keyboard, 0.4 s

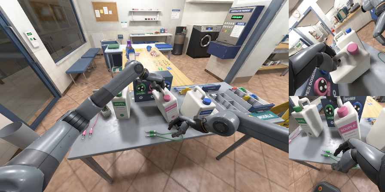R 145 454 265, -61 77 -21, -3 24 97, 14, tips 16 25 123, 25 67 125, 6 44 75, -13 40 67. L 95 356 485, 28 96 4, -94 29 -18, 0, tips 18 -48 120, 24 -57 124, 6 -44 120, -14 -43 56. Base. Camera 1459, 0 64 77, 100 0 0

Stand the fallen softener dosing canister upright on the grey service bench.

L> d41 r3 w16 k2 q3 j9
